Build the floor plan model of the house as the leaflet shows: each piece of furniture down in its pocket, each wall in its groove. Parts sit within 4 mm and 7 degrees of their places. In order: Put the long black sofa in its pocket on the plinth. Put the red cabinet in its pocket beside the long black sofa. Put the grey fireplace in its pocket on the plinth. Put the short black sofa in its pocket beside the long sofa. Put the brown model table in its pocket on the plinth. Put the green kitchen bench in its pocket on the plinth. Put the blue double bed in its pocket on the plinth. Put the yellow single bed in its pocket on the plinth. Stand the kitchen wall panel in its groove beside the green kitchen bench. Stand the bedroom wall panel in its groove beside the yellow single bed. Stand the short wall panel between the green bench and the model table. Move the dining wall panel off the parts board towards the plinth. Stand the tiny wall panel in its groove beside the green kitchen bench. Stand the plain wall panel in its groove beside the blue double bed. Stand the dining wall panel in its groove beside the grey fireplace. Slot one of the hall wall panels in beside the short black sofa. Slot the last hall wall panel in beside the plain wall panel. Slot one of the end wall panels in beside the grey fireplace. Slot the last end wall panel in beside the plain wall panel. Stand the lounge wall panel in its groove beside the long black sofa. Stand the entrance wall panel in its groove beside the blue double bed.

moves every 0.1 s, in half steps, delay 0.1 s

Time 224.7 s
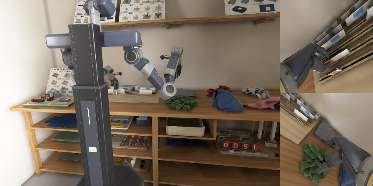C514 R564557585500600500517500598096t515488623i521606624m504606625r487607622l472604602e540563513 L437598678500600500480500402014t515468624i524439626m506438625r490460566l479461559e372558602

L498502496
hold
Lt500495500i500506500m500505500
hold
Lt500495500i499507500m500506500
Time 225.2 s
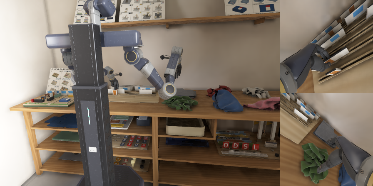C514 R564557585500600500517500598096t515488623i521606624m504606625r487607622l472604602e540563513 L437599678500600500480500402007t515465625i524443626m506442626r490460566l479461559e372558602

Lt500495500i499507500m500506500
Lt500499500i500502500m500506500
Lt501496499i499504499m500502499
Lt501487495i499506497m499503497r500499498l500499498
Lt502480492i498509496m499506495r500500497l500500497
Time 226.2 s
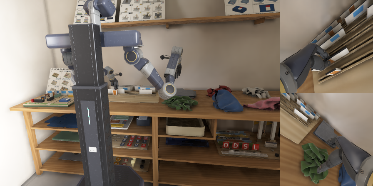C514 R564557585500600500517500598096t515488623i521606624m504606625r487607622l472604602e540563513 L437599678500600500480500402001t515462624i525447626m507446625r490460561l479460555e372558602

L499490498
L499476498m498508496r500499497l500500498
L497452499e494480514
L497426499e493468524
L484414495i497510496r500499498l500499499
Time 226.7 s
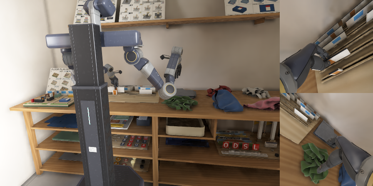C514 R564557585500600500517500598096t515488623i521606624m504606625r487607622l472604602e540563513 L437589678500600500480500402001t515462624i525447626m505446625r490459558l479460552e371554605

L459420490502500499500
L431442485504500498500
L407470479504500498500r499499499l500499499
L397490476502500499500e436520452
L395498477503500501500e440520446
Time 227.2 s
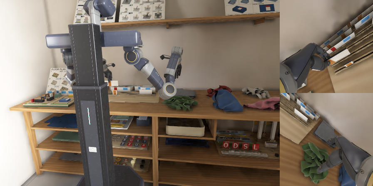C514 R564557585500600500517500598096t515488623i521606624m504606625r487607622l472604602e540563513 L421576675501600503480503402001t515462624i524447626m505446625r490458556l478459551e361555601

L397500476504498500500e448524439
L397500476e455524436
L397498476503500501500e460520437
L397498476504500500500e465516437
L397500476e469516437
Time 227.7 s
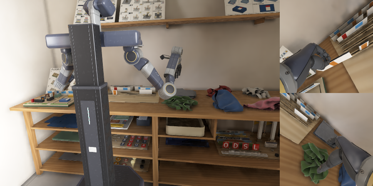C514 R564557585500600500517500598096t515488623i521606624m504606625r487607622l472604602e540563513 L392576669501600507481507402000t515456622i524450625m505450624r490458556l478458551e347561584

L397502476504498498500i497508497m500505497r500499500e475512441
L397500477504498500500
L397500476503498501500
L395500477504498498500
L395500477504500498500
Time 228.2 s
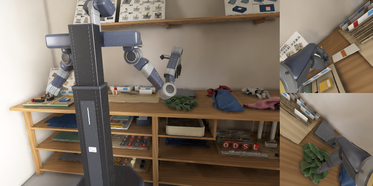C514 R564557585500600500517500598096t515488623i521606624m504606625r487607622l472604602e540563513 L360576662502599511483511402000t515455622i523449625m505450623r490457556l478458551e340565564

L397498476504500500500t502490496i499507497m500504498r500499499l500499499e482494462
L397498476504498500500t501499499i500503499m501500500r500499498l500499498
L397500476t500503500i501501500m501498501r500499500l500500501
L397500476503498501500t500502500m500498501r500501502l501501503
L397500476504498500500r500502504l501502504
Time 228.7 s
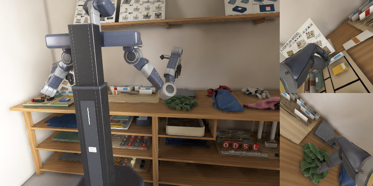C514 R564557585500600500517500598096t515488623i521606624m504606625r487607622l472604602e540563513 L331576656503599515484515402000t515458623i524449625m506448624r490457556l478458551e336563556

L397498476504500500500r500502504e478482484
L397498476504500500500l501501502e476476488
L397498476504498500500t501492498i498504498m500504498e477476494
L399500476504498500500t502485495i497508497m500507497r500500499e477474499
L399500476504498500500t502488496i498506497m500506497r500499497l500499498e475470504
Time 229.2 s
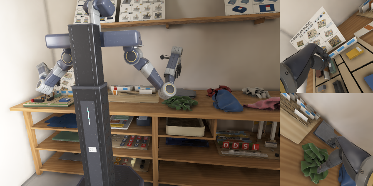C514 R564557585500600500517500598096t515488623i521606624m504606625r487607622l472604602e540563513 L305576650503598519484519403000t514457623i523450625m506449624r490458560l479460554e331559553

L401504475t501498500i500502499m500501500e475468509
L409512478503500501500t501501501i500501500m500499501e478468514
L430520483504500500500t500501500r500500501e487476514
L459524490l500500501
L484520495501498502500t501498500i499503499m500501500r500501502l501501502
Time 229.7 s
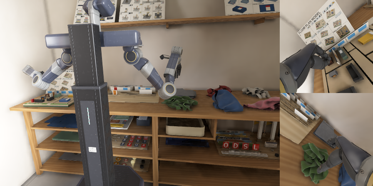C514 R564557585500600500517500598096t515488623i521606624m504606625r487607622l472604602e540563513 L281580645504598522485522404000t515458623i524449626m506448625r490458558l478459552e325550556

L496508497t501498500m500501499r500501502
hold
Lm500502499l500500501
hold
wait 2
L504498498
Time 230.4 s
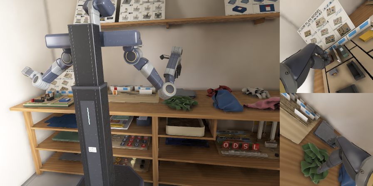C514 R564557585500600500517500598096t515488623i521606624m504606625r487607622l472604602e540563513 L280582645503598522485522404000t515458624i523450626m506449625r490459560l478460555e325550556

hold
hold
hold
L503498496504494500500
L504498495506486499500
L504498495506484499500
